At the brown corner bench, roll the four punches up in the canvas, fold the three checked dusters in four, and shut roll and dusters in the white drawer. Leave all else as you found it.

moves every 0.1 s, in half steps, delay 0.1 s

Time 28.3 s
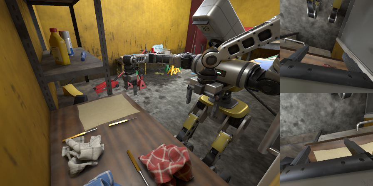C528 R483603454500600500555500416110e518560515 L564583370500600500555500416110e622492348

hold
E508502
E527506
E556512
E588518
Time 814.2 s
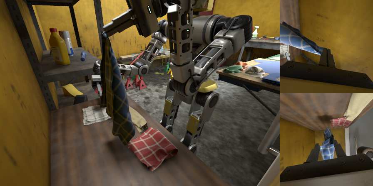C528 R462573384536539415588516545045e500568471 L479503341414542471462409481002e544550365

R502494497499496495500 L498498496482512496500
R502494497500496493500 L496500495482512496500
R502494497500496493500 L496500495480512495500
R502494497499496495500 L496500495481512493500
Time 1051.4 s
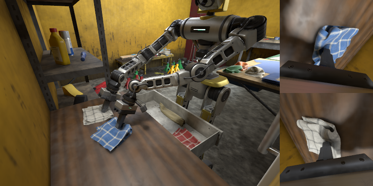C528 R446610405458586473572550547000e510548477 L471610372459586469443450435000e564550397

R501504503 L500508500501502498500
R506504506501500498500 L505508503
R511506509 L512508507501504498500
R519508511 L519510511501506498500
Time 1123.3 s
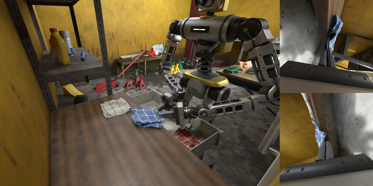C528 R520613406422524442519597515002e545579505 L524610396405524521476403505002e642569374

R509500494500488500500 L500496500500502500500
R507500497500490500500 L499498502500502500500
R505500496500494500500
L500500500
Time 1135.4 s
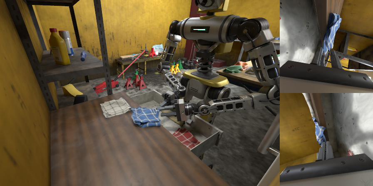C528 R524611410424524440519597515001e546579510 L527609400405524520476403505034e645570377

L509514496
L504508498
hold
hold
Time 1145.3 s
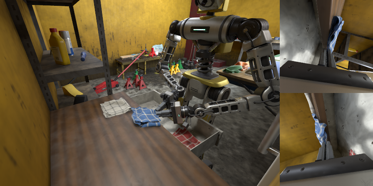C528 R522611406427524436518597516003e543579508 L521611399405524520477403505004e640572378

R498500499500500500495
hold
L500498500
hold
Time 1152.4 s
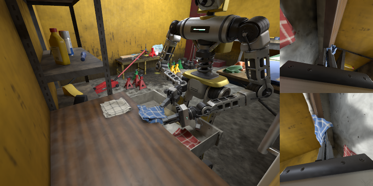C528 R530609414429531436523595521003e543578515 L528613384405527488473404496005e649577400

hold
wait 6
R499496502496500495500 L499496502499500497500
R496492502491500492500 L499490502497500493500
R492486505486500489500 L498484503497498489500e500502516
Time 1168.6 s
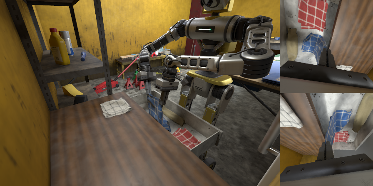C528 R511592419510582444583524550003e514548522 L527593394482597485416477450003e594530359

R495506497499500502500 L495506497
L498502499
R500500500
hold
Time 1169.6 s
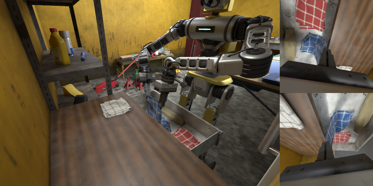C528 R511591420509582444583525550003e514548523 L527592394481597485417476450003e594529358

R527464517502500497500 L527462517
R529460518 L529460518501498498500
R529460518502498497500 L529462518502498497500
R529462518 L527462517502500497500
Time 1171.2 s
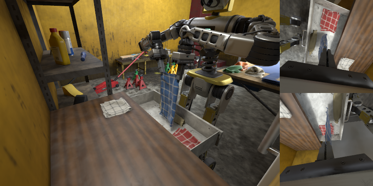C528 R533562433519584449583514554003e509537529 L549563408490599489417486446003e595519355

R520498513502496497500 L524498515502496497500e498482499
R522498514502496497500 L523498516502498497500e499486497
R519500514502496497500 L521500515502498497500e499490497
R519500511504498498500 L521500515502496497500e498494499
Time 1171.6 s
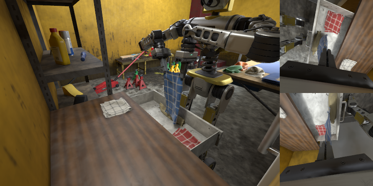C528 R538562437523584451582511557003e509537531 L555562412493599491418489444003e595515355

R519498511504498498500 L521498515502496497500e498498499
R515498509501496498500 L519500511502498497500e497500501
R510500506 L512500507501498498500
R505500503501500498500
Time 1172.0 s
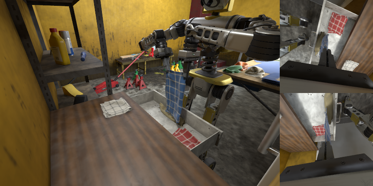C528 R542561439525585453580509559003e509538531 L559562415495600492419491442003e594515355

R502500501501500498500
R500500500 L500500500
hold
hold
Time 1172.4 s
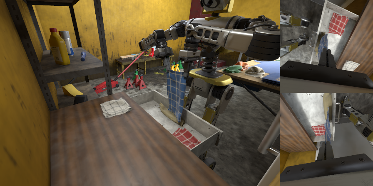C528 R542561439526585453580508559003e509538531 L560562415495600492420491441003e594515355

hold
hold
hold
hold
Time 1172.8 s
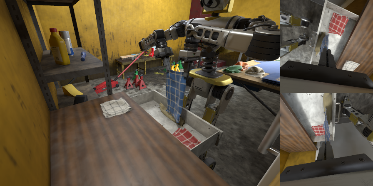C528 R542561439526585453581508559003e509538531 L560562415495600492420491441003e594515355

hold
hold
hold
hold
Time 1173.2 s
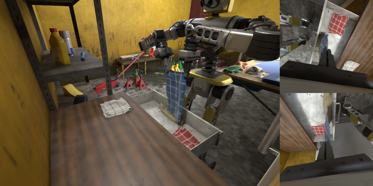C528 R542561439526585453581508559003e509538531 L560562415495600492420491441003e594515355

hold
hold
hold
hold
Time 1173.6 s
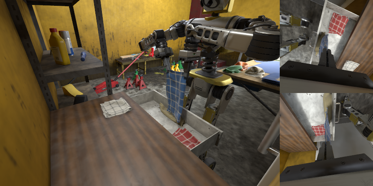C528 R542561439526585453581508559003e509538531 L560562415495600492420491441003e594515355

hold
hold
R500504500 L500504500
R498508499 L500508500
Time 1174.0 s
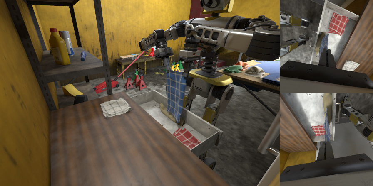C528 R542561439526585453581508559003e509538531 L560562415495600492420491441003e594515355

R497514498 L498514499
R497518498499500502500 L497516498
R497518498 L495516497
R495516497 L493516496
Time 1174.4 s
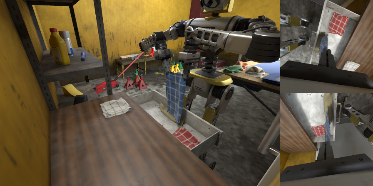C528 R541565439525584453580509559003e510539532 L559565415495600492420491441003e595517355

R491514495 L494514494
R491514495499500502500 L491514492499500502500
R490512494 L488512493
R486510492499500502500 L488510493499500502500
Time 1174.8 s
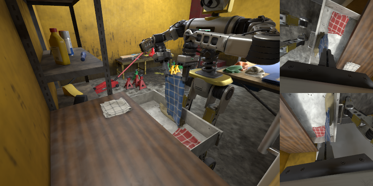C528 R540568438524584452580510559003e511540532 L557569413494599492420490441003e595518355

R486506489499500502500 L486508492
R486504489499502502500 L485504491
R483502490 L483502490499502502500
R483502490 L481502489
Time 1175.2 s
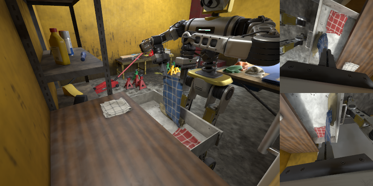C528 R537569436523584452581511558003e511541531 L555570412494599491420490441003e595519355

R481502489499502502500 L481502486
R481502489 L481502486499502502500
R481504489 L480502487
R482504487499502502500 L480504487
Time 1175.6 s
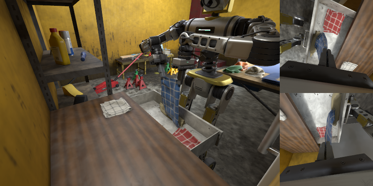C528 R532570433522584451581512557003e510541529 L550570408492599490419488443003e595519355

R481504486498502503500 L478506486499502502500
R480506487498502503500 L478506486498502503500
R480508487498502503500 L479508485498502503500
R481508489498502503500 L479508485498502503500
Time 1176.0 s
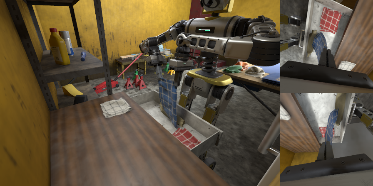C528 R529571430520584450582514556003e510541528 L546572406491599490418487444003e595519355

R480510487498504503500 L478510486498502503500
R480512487 L478510486498502503500
R481514489498502503500 L480514487498504503500
R481516489498502503500 L478516486498504503500
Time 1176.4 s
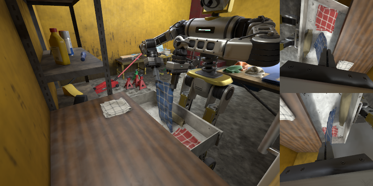C528 R524573428517584448582516554003e510542527 L541574403489599488418484446003e595520355

R481520489498504503500 L478520486498502503500
R481522489 L480524487498502503500
R481526489498504503500 L480526487
R481528489 L478526486499502502500
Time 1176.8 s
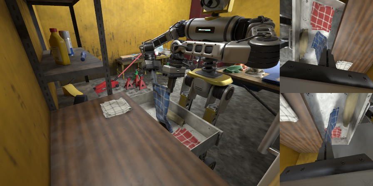C528 R520577425514584447583519552003e511543525 L536578400486598487417481448003e595521356

R481528489498502503500 L478528486498504503500
R480526487 L480528487
R480526487499502502500 L480526487500500504500e497504505
R478526489498502503500 L478524486
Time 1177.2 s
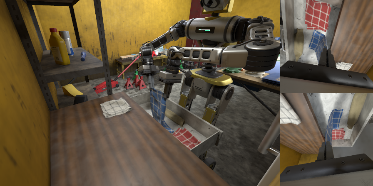C528 R516583422512583446583521551003e512546524 L531584397484598486416479450003e594524357

R478526489498500503500 L480526487498500503500
R480526487498500503500 L481526489
R483520490 L483520490498500503500
R488514493 L488514493
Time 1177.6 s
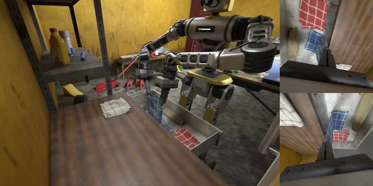C528 R511590419510583444583524550003e513547522 L526590394482597485417477450003e593526358

R495508497 L495506497
R498502499 L498502499
hold
hold
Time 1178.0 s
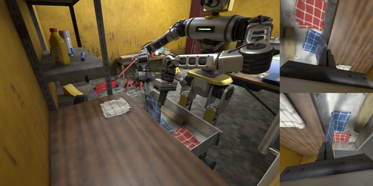C528 R510591419510583444583524550003e513548521 L525592393481597485417476450003e593526359

hold
hold
hold
hold
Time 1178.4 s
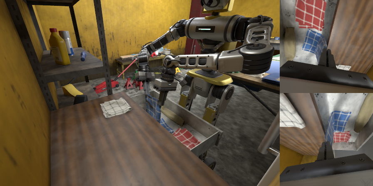C528 R510591419510583444583524550003e513548521 L525592393481597485417476450003e593527359

R500504500499502502500 L498506499499504502500
R500512500498506503500 L495512497499506502500
R503522499496508502500 L493520496499508502500
R504528500496510502500 L493526496498512503500
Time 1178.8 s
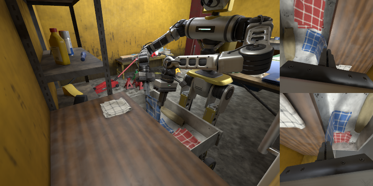C528 R510592419507582444584525548003e514548521 L525593393480597485416475452003e593527359

R504530500498510503500 L494528494497512505500
R504530500497510505500 L496528495497508505500
R504532500497508505500 L498530499497506505500
R504530500499506506500 L498532499499506506500
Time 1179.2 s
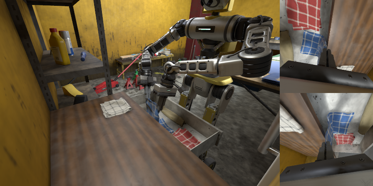C528 R511599419500581441587529541003e517553523 L523600392476596484413471459003e594531359

R503530499499506506500 L499530497499506506500
R504530500497506505500 L499530497497506505500
R505528503498506503500 L500528500497506505500
R508528502499506502500 L502528501498506503500
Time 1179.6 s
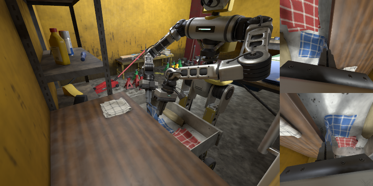C528 R512606419495580440587533536003e520556524 L523607391471594484413467464003e595534360

R511526502499506502500 L505524499500506500500
R517524503500506500500 L509522501501506498500
R520520505501504498500 L515524502501506498500
R522522506502504497500 L517524503501506498500
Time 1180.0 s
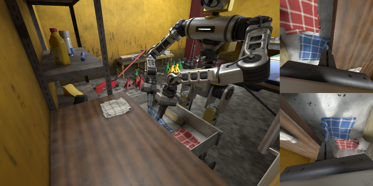C528 R514611419492579440588534533003e523559524 L524612391470594485412467467003e596536360

R522522506502506497500 L518522504502504497500
R522524506501506498500 L518520504502504497500
R522522506502504497500 L517522506500504496500
R522522506501502494500 L517522506500502496500
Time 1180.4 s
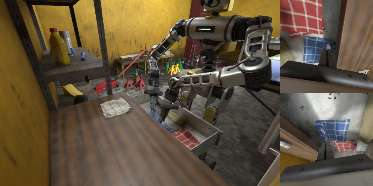C528 R519616421491580441590531530003e526562525 L529617392472595487409469470003e598538360

R520524505501500494500 L520522505501500494500e502504501
R522524506501500494500 L522522506501500494500e503502499
R522524506501500494500 L521522508503500495500
R519524507501500494500 L521524508503500495500
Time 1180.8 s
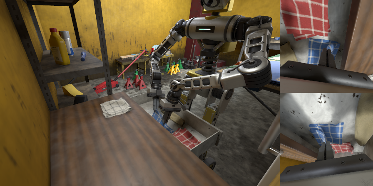C528 R523621422495581442592527530003e528564525 L532621394475596488408473471003e598539360

R519524507501500494500 L521524504501500494500
R517524506503500495500 L520522505501500494500
R516526505503498495500 L519524507501500494500
R514528504501498494500 L516524505502498492500
